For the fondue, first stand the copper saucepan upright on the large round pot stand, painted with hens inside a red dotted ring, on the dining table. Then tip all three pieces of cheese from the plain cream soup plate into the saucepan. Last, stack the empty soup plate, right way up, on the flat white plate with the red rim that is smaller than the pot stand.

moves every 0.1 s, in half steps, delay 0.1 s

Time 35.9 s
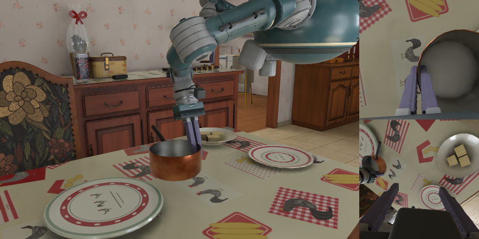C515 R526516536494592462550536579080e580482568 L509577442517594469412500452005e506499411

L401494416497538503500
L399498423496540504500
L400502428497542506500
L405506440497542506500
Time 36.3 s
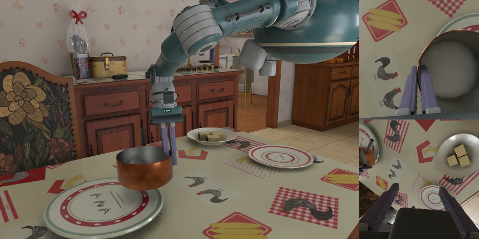C515 R526516536494592462550536579080e580482568 L491577426508593465403500476005e508495404

L411510448497542506500
L423518459499540504500
L437526467499538504500
L457534481499528504500
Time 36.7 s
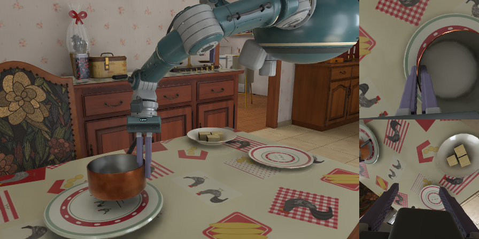C515 R526516536494592462550536579080e580482568 L475580416499593463400500503005e508495403

L477538492500518506500
L490530502
L494516503
hold
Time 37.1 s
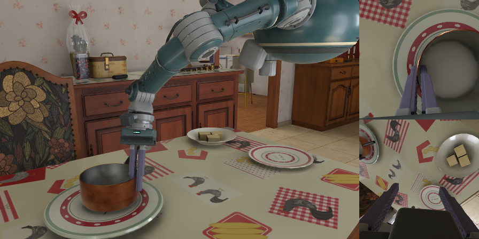C515 R526516536494592462550536579080e580482568 L471586414493593464401498515005e508498405

hold
hold
L500496500
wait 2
L499498501500500503500
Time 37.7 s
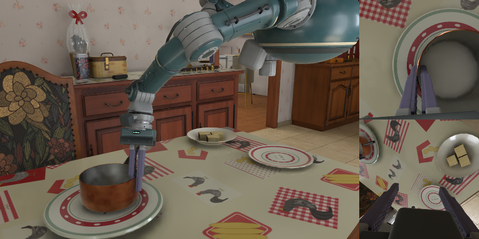C515 R526516536494592462550536579080e580482568 L471586414493593464401499514005e508498405

L500496500499500501500
hold
hold
hold
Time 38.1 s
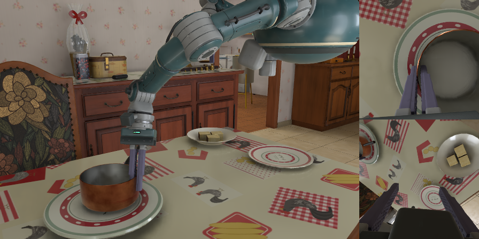C515 R526516536494592462550536579080e580482568 L472586414494593463401499514005e508498405

hold
L497500500501500501519
hold
hold
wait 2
